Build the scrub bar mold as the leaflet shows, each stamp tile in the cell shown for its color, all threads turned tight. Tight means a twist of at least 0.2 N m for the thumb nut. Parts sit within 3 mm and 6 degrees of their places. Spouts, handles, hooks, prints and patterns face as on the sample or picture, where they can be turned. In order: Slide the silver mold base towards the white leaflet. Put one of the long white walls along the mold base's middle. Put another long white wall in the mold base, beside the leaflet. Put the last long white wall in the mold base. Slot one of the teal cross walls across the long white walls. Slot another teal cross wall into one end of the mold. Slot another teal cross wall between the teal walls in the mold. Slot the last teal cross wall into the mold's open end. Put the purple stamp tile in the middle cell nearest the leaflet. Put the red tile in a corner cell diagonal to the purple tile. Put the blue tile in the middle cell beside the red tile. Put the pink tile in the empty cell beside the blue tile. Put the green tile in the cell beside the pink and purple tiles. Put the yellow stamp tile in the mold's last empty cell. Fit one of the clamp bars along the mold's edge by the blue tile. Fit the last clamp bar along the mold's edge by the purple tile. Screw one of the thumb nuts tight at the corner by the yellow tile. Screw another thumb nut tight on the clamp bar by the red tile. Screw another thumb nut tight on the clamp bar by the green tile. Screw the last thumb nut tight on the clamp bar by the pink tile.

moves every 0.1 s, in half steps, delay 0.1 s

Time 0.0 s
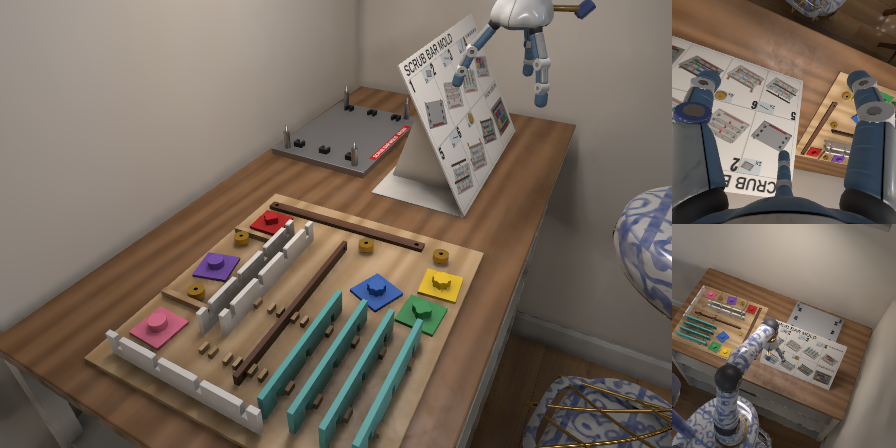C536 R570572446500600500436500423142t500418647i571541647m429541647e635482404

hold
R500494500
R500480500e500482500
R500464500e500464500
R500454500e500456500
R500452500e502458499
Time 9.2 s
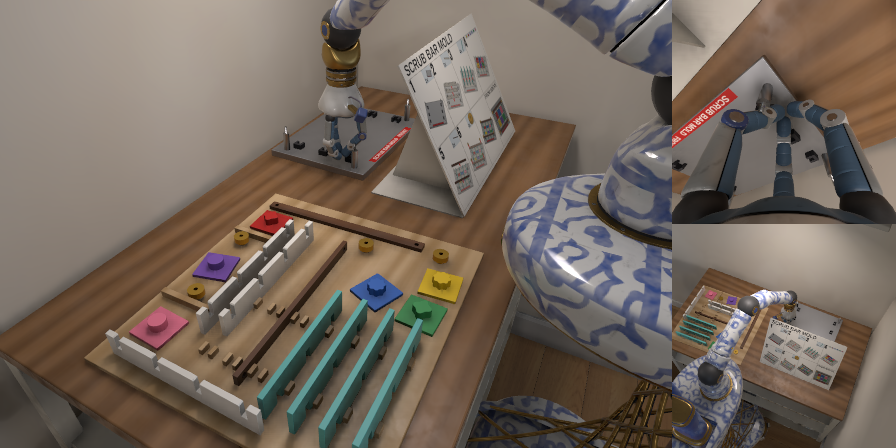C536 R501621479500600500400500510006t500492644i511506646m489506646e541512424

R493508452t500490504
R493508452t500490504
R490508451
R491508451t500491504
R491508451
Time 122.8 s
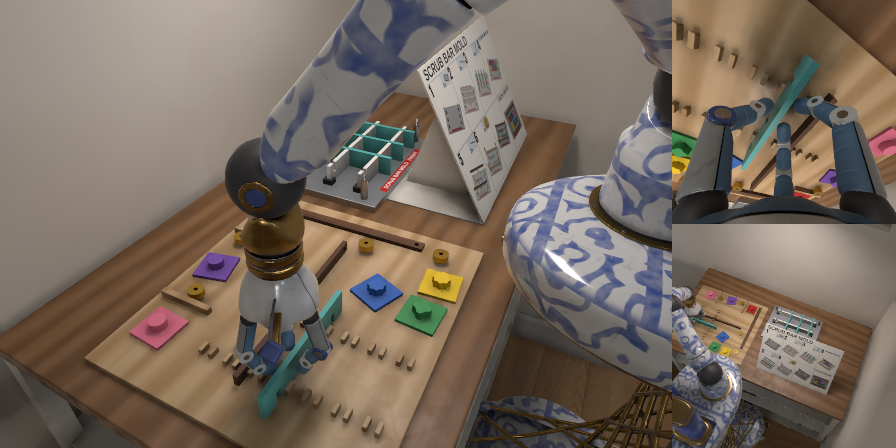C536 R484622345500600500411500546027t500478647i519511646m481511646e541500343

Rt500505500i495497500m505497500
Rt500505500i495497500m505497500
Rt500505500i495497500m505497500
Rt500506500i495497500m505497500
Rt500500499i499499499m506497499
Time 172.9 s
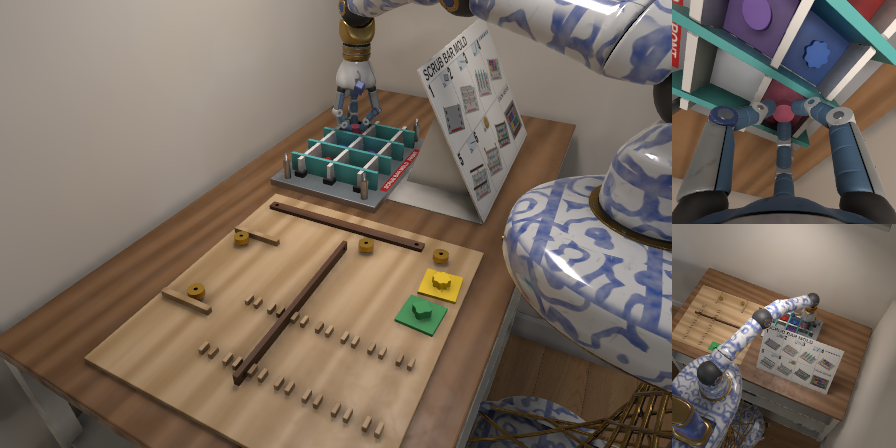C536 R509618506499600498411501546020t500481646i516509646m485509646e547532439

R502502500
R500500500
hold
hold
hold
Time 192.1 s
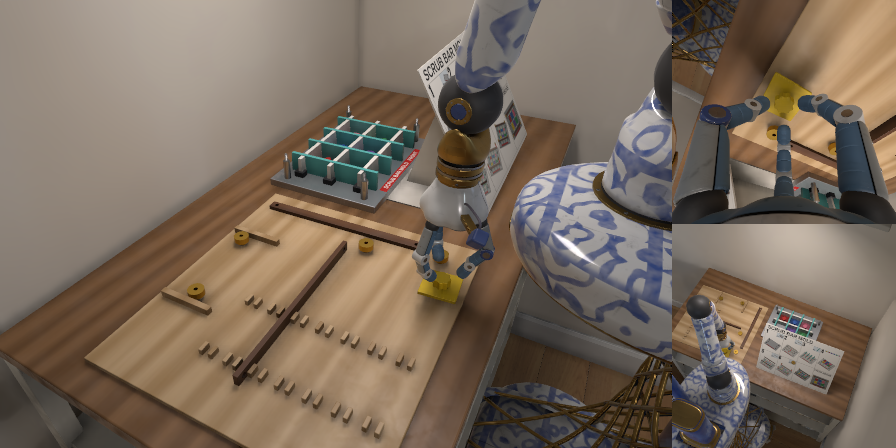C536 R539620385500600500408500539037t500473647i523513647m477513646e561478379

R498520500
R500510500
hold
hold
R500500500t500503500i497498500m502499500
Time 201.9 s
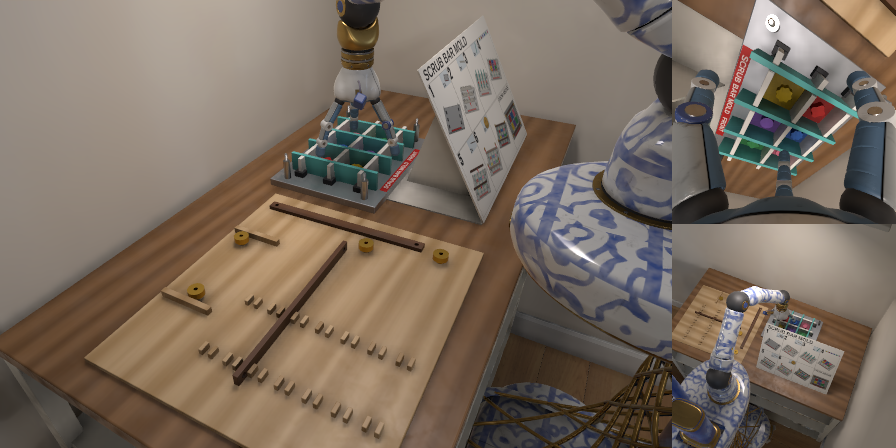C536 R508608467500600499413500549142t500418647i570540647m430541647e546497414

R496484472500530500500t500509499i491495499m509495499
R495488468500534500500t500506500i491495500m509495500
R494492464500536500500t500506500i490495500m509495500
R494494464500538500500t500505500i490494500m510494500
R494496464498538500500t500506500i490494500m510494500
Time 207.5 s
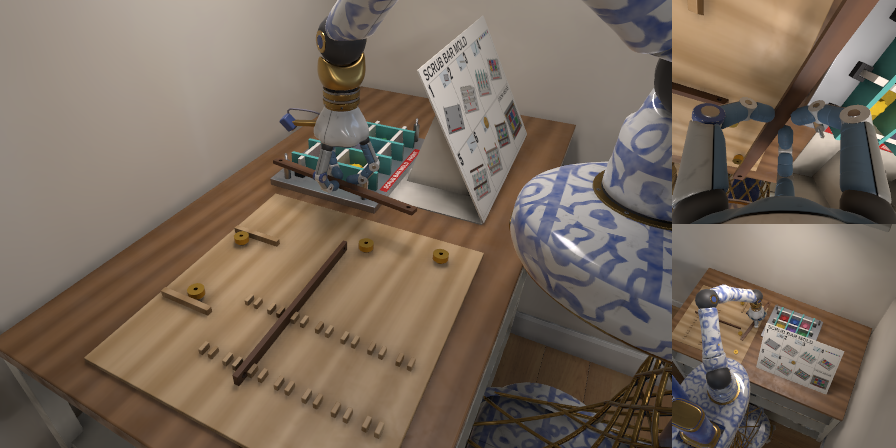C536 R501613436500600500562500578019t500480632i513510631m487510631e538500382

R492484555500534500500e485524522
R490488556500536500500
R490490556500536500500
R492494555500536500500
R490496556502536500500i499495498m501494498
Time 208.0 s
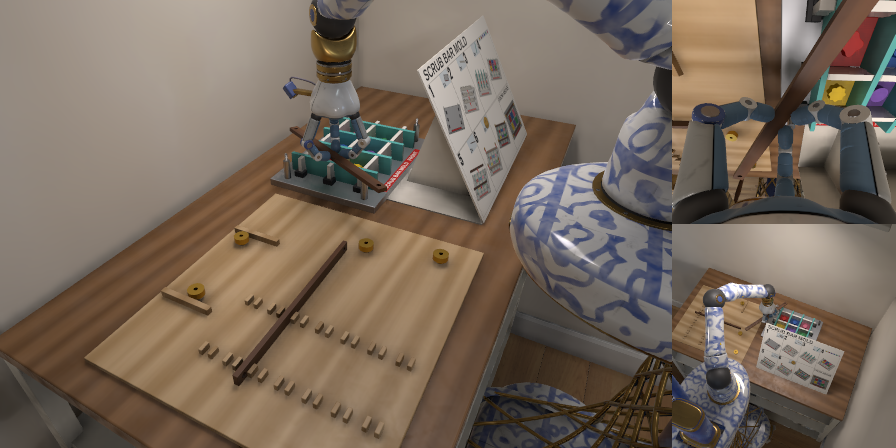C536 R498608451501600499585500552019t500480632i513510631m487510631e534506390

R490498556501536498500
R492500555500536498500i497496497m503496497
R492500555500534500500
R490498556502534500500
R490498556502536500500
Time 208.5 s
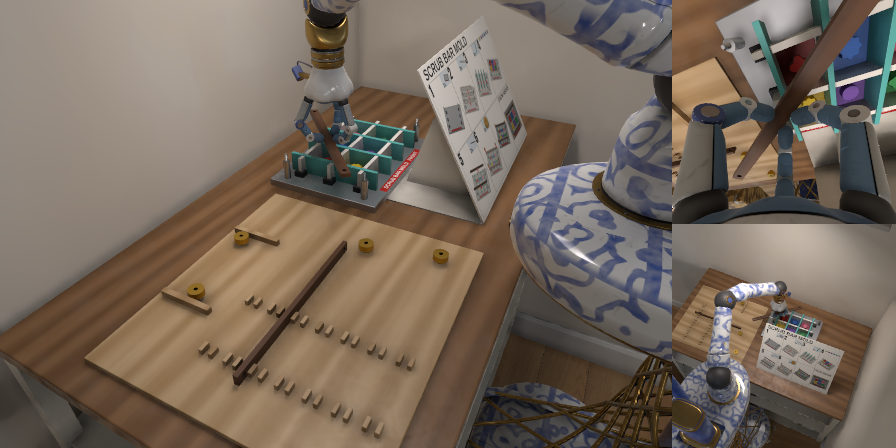C536 R496608467502600499598498520019t500480632i513510631m487510631e531515401

R492500555500536500500
R492500555500536502500
R490500556502536501500
R490500556502536500500
R492504555502534500500
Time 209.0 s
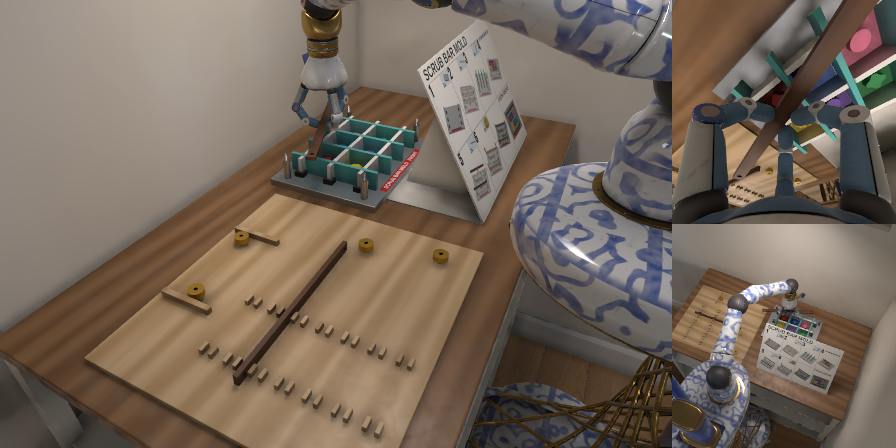C536 R493608482502600499599498484019t500480632i513510631m487510631e531524414

R492508553500532500500
R492512545500528500500
R494516534502524500500
R497518521502516501500
R499518513500508502500
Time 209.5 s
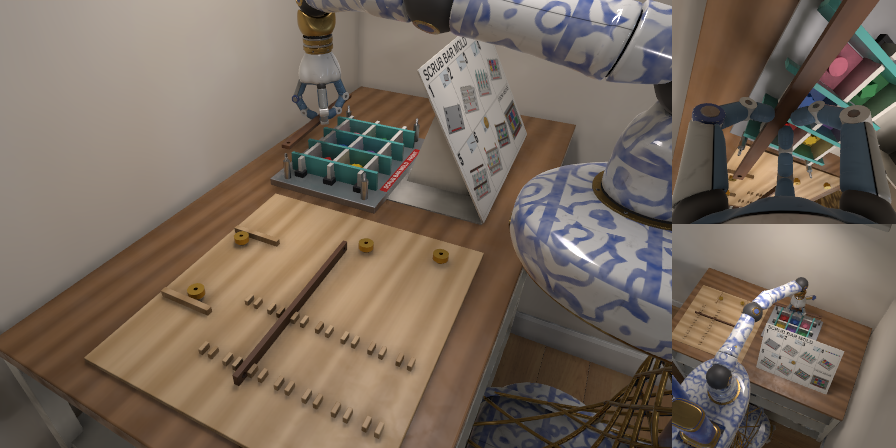C536 R491611495503600499590497456019t500480632i513510631m487510631e536536430

R499512506
hold
hold
hold
R500502500500500498500
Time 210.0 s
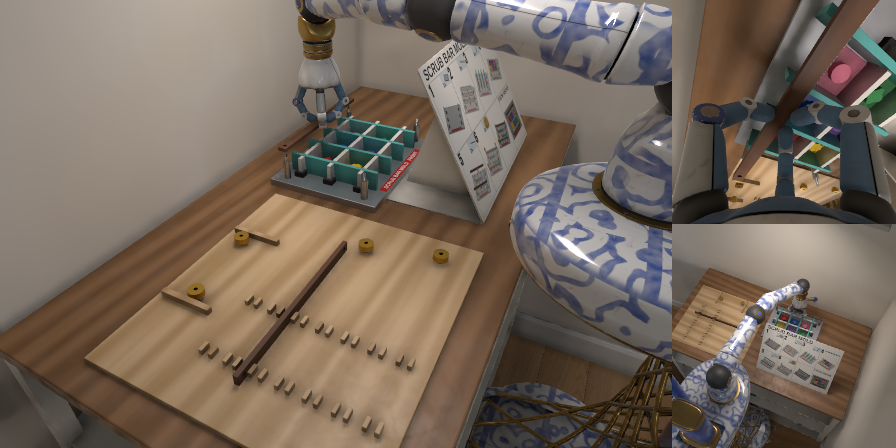C536 R491614497503600499588497453019t500480632i513510631m487510631e537538432

R500506500498500492500
R502508500498500490500
R500508500
R500508500
R500508500
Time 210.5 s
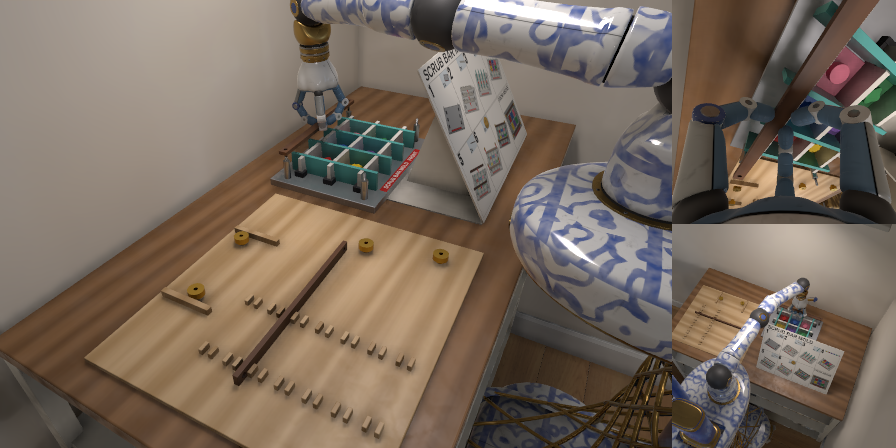C536 R491615497508600498588492453019t500480632i513510631m487510631e540544437

R500508500
R500508500
R500508500
R500508500
R500508500
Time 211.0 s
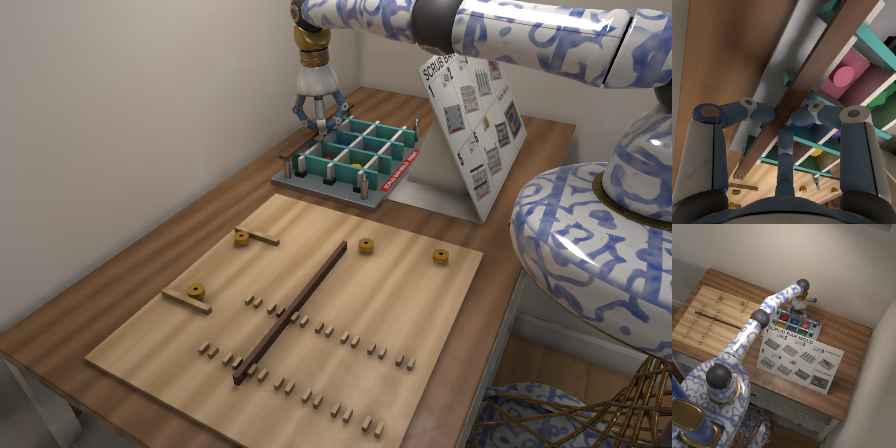C536 R491618497507600498588493453019t500480632i513510631m487510631e540545437

R500508500
R500506500
hold
hold
hold
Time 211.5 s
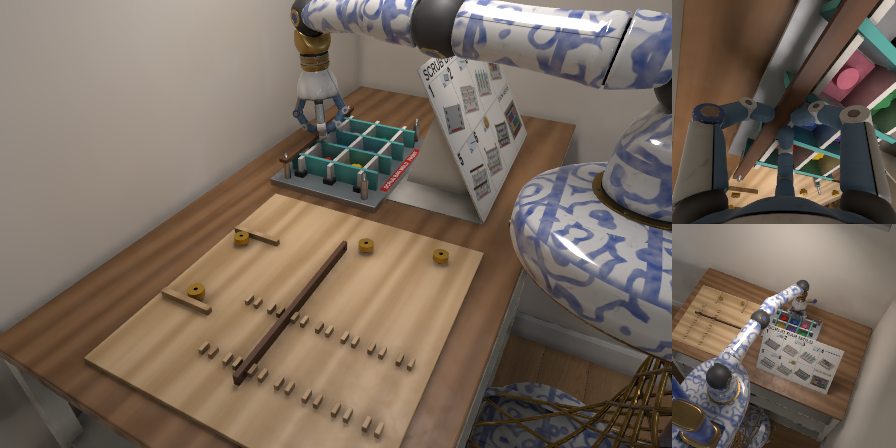C536 R491620497507600498588493453019t500480632i513510631m487510631e540546437

Rt500504498i498497498m502497498
Rt500500499i504500500m496500500
Rt500494501i509503501m491503501
Rt500492502i511504502m489504502
Rt500492501i510504502m489504502
Rt500496499i505502501m494502501
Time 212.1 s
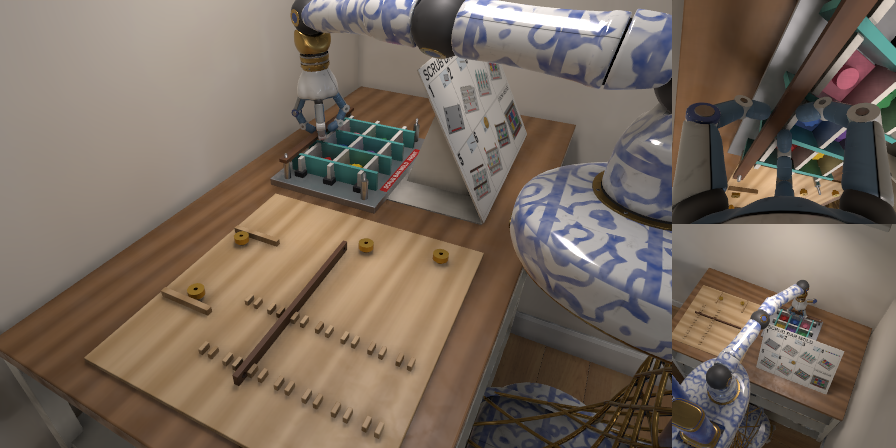C536 R491620497507600498588493453034t500474633i521512632m479512632e540546437

Rt500499499m498501501
hold
Rt500501500
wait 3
R502482500
R500462498500496500500t500503500i498499500m503498499
R494454491498484500500t500505500i496498500m505497499
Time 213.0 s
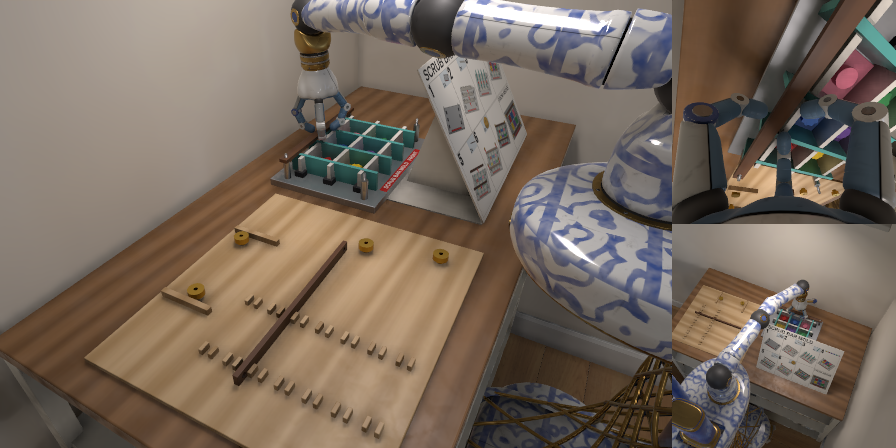C536 R491618497507600498588493453040t500472632i524514632m476514633e540545437

R490458484498474500500
R487472480498466500500t500499500i499500500m501500500
R489486478498462500500t500501499i497498499m503499499
R488494476496462501500t500501500i498499500m501499500
R488496474497462503500t500501500i499499500e483490471
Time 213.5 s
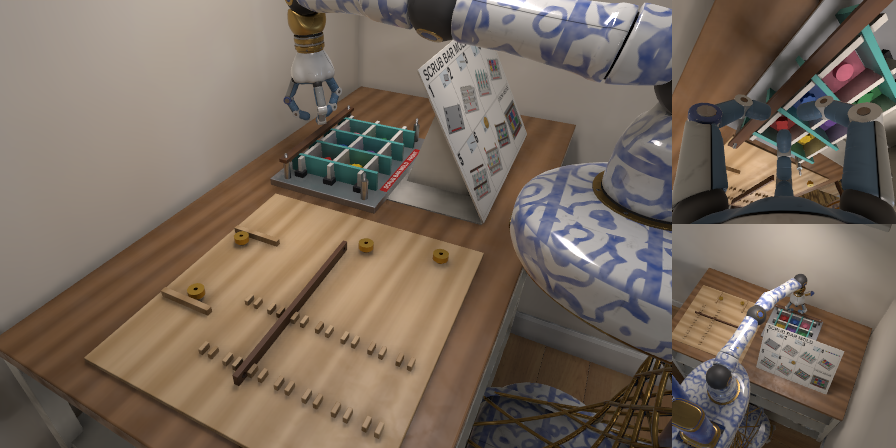C536 R488609493507600498597493477032t500475632i521512632m480512632e537538433

R488498474499462502500t500502499i496498498m504498498
R489500472499464502500t500501500i499500500m501500500
R491500469499464502500t500502499i497498499m503499499
R491498469498462500500t500500501i500500501m500500501
R490498467498462500500t500500501i501501501m498501501
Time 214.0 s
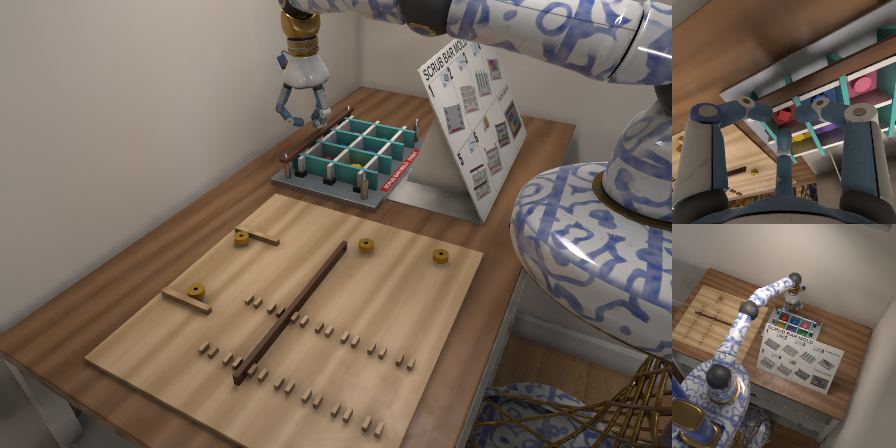C536 R485609485506600498599495514026t500478632i518510631m483510631e533534424

R492500467498464500500i502501501
R492500467499464502500
R494500464499462502500
R493498463498462500500
R495498460498464500500
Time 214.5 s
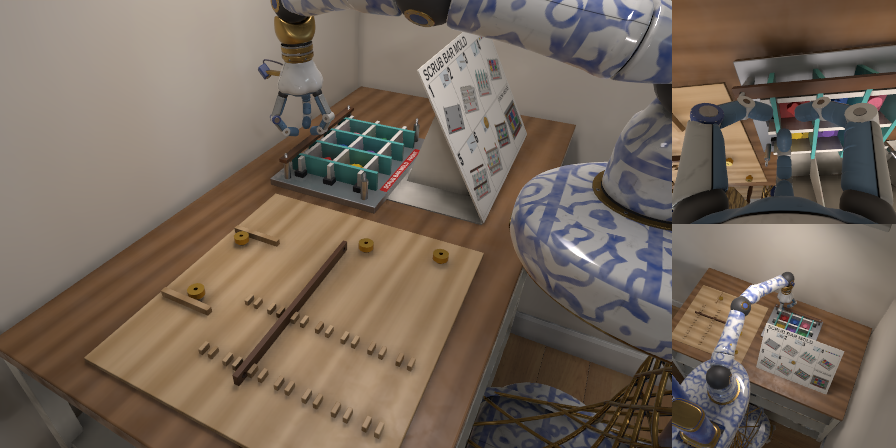C536 R483609476505600499587497549028t500478633i519511632m481511632e530528415

R495500460499464502500
R494500458499462502500
R496498458498462500500
R498500455498464500500e497484462
R498500455499464502500
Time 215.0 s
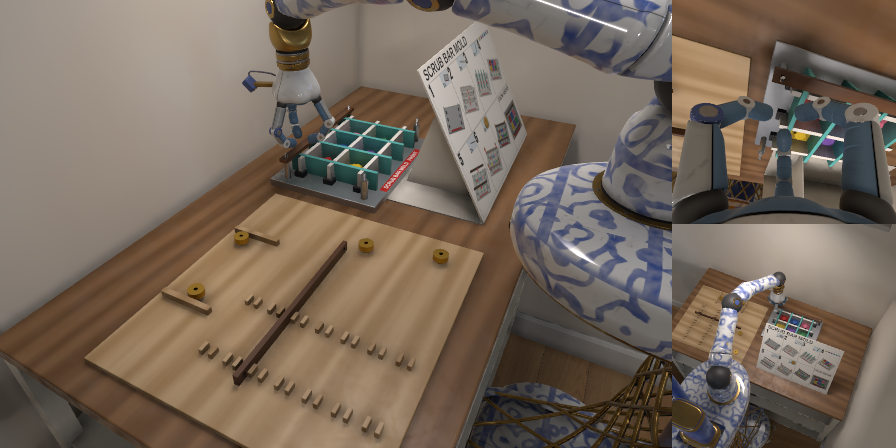C536 R481609464504600499564498577028t500478633i519511632m481511632e529522405

R497500453500462500500
R499498451500462500500
R499498451499464502500
R500500449499464502500
R502500448498462500500
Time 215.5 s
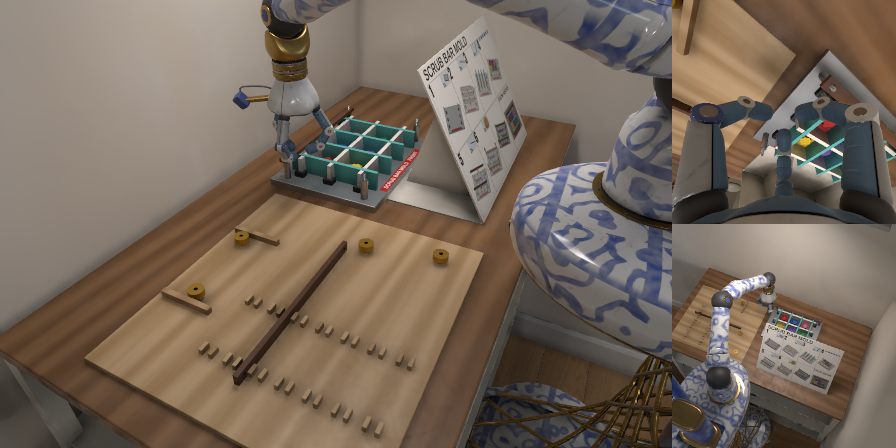C536 R481609451503600499533500595028t500478633i519511632m481511632e530516395

R502500446498462500500
R502498446500464500500
R503498444500462500500
R503500442498462500500
R503500442498464500500e512480464
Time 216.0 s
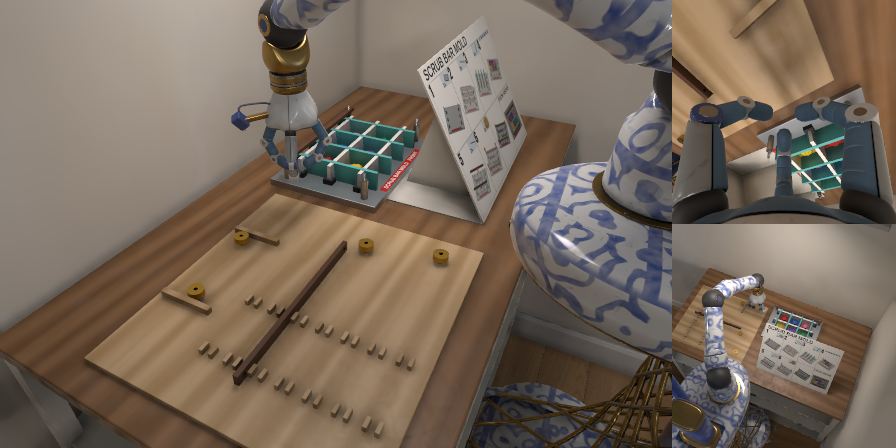C536 R481609436502600499496501600028t500478633i519511632m481511632e533509386

R504500439499464502500
R504500437500462502500
R506500437500462500500
R507500435500462500500
R507502435500464500500
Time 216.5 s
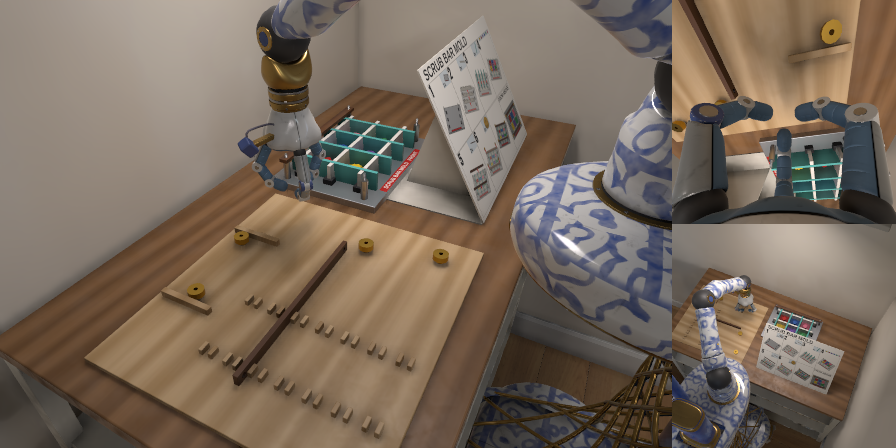C536 R483609418501600500460501592028t500478633i519511632m481511632e537502377

R507504433498464500500
R509508432498462500500
R508512430500462502500
R508514428500464502500
R510520428500464500500e511500469
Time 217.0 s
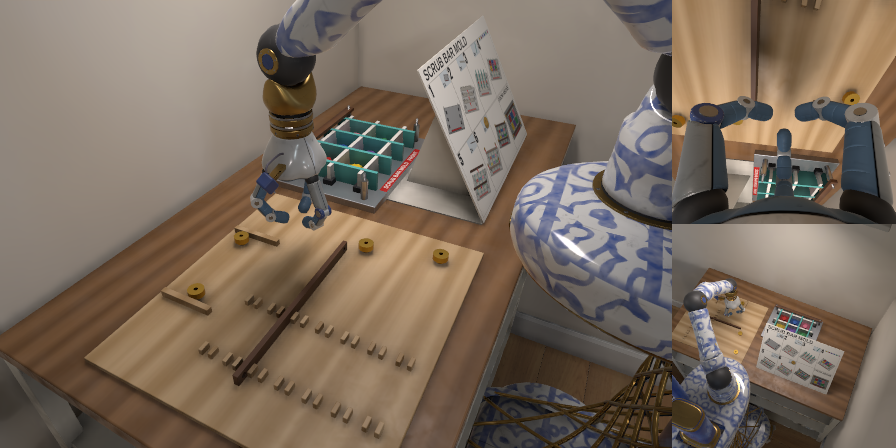C536 R485611400500600500430500571028t500478633i519511632m481511632e542498369

R511530432500464500500e505506470
R509540440500470500500e499512478
R506546455500478500500e492518485
R503540477498488500500e490518492
R502528491498496500500e491514498
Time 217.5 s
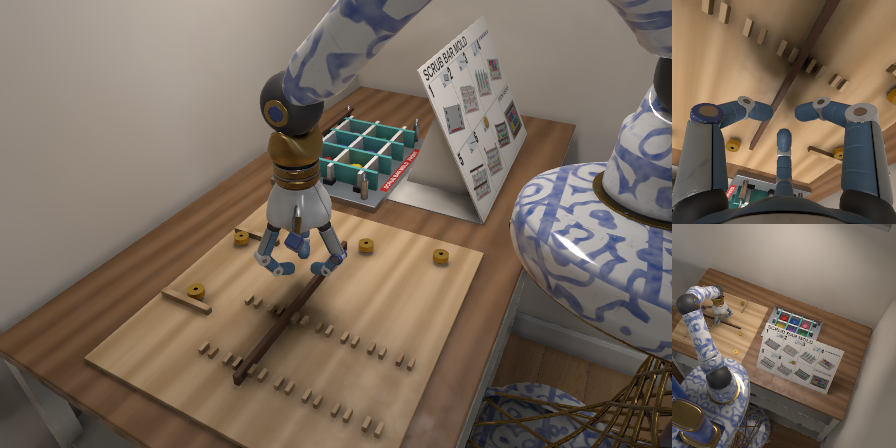C536 R487620382500600500412500547028t500478633i519511632m481511632e542500362

R501514498e496506501
hold
hold
hold
R496514501
R494530499
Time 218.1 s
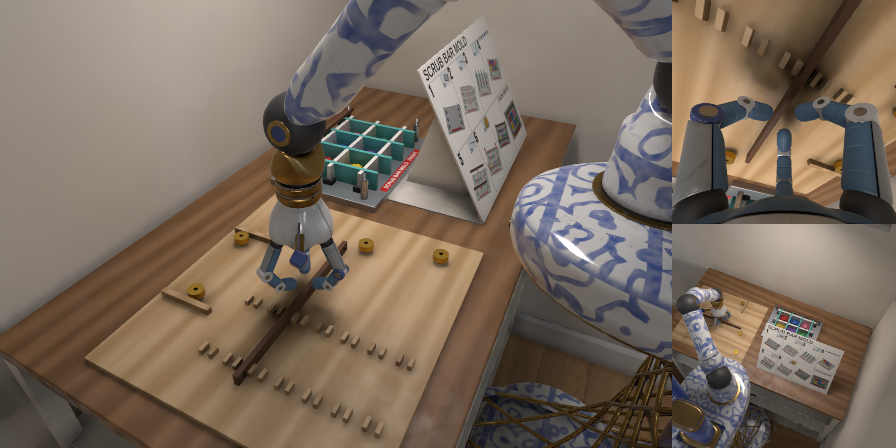C536 R487624381500600499411500546028t500478633i519511632m481511632e541502362

R494530499
R498522500
R500512500
hold
hold
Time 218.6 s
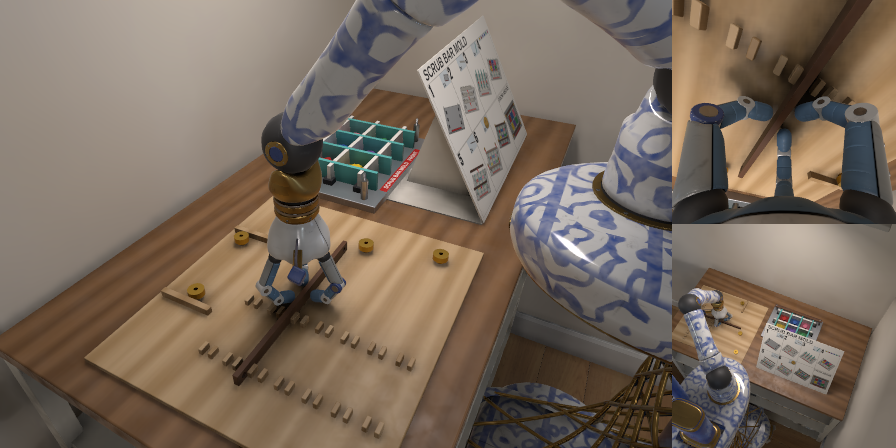C536 R486630381500600499411500546028t500478633i519511632m481511632e538507362

Rt500503500i498499500m502499500
R502500500502500500500t500506500i496498500m504498500
hold
R500500500t500504500i496498500m504498500
Rt500504500i496498500m504497500
Rt500504500i496498500
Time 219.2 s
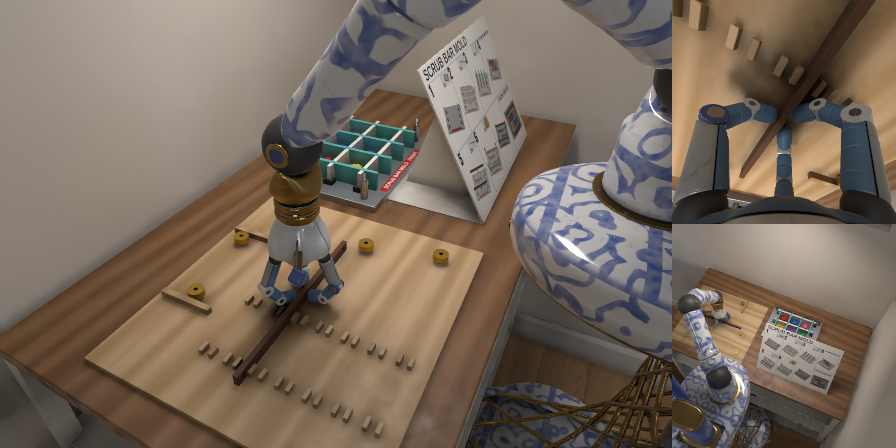C536 R487631381500600500411500546019t500484633i515509632m485509632e538507362

Rt500504500i496498500m504497500
Rt500499500i496497500m504497500
Ri501500500m504497500
Rm505497500
Rm505497500
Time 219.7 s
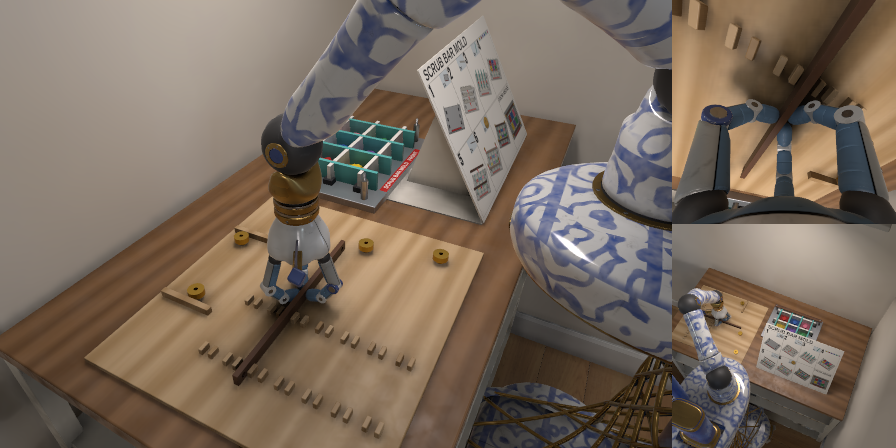C536 R486631381500600500411500546011t500485633i511507633m489507633e538507362

Rm505497499
Rm505496499
Rt500504498i496497498m504497496
Rt500507496i492495495m507495493
Rt500510494i489494492m509493490
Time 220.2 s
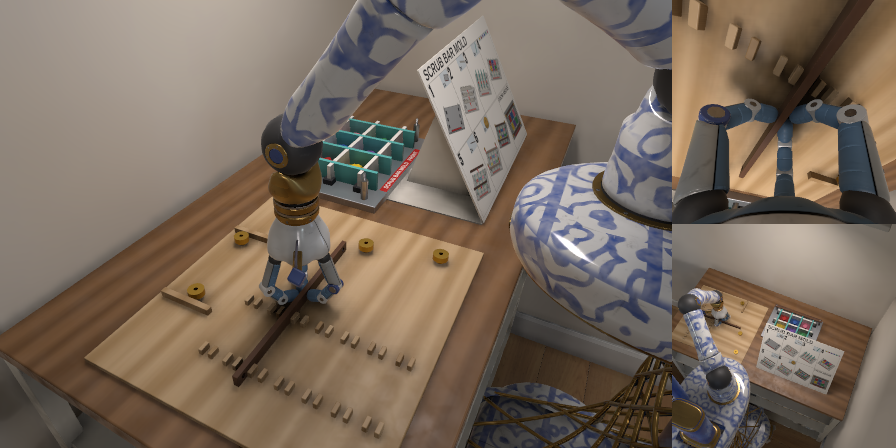C536 R486631381500600500411500546009t500484633i512507632m494505634e538507362

Ri492495494
Rt500509495i492495495m508492493
hold
hold
R500482500
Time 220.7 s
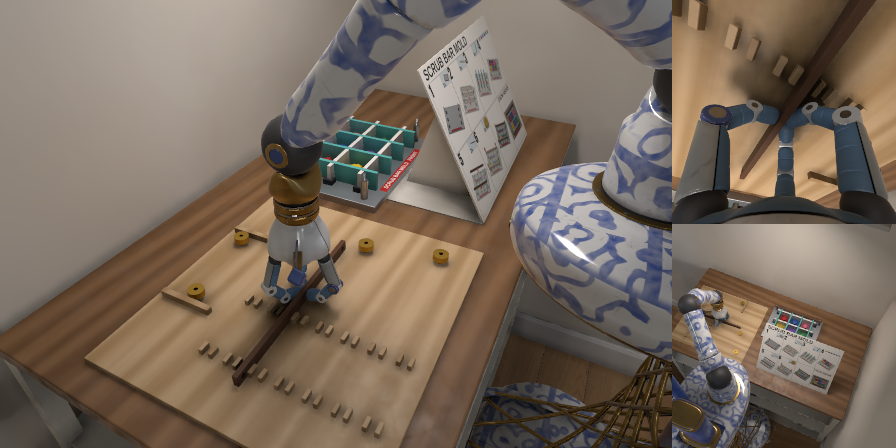C536 R486631381500600500411500546005t500486632i508506631m496505632e538507362

R505466503
R519460512494500493500
R535460525490500484500
R549472536486500475500
R561488541483502471500
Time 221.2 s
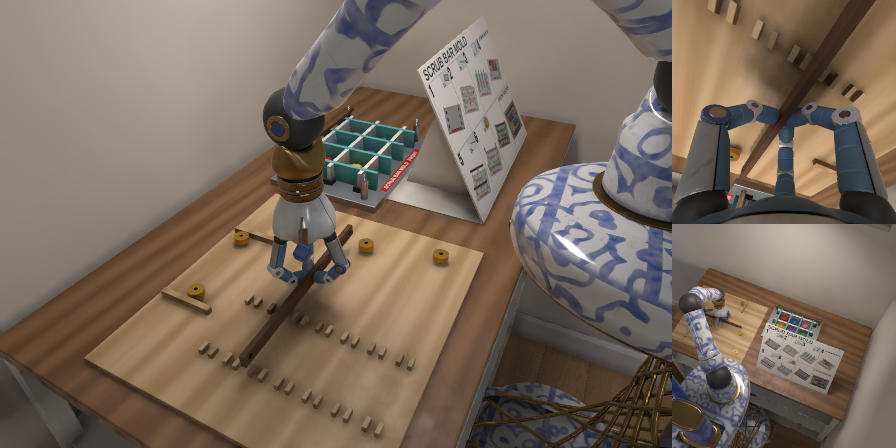C536 R491623383506600497411506546004t500486633i508506631m496505632e541501365

R562496545483502469500
R564498545483500469500
R564502545483500469500e479524540
R563504543484500469500
R561508541484500469500
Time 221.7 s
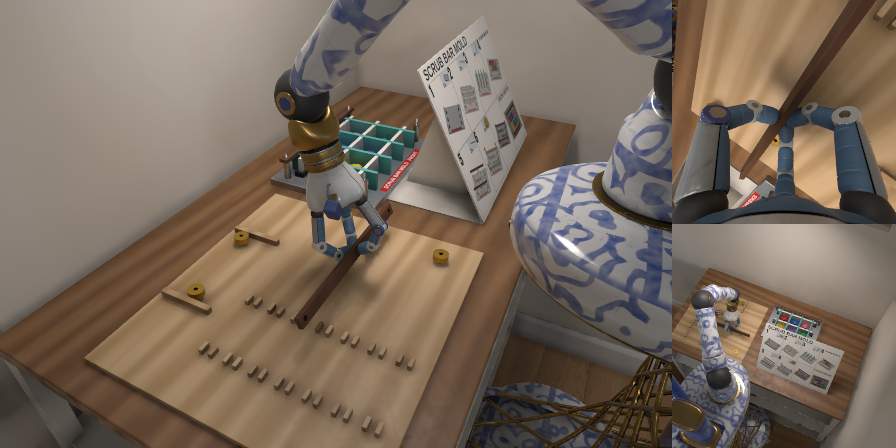C536 R509621395533593481418538543004t500486633i508506631m496505632e537503378

R559512540485500471500
R549518534486500477500
R537522524490500482500
R520524514495500489500
R505522505
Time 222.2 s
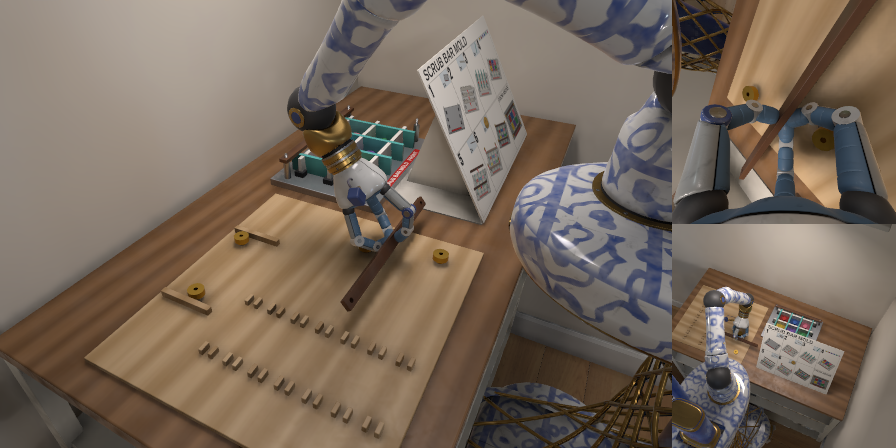C536 R524624404554579469430562536004t500486633i508506631m496505632e531513389

R500512500
R500502500
hold
hold
R500506498
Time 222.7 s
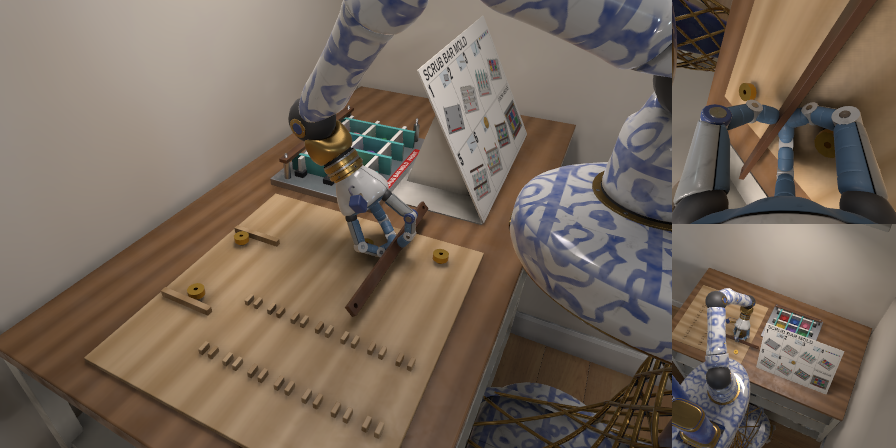C536 R525627405555578469431563536004t500486633i508506631m496505632e530516389

R500512498500500498500
R500512498
R501510498t500507496i495496496m506494495
R500506498t500502498i498499498m502498498
R498506500t500499500i500501500m500501500
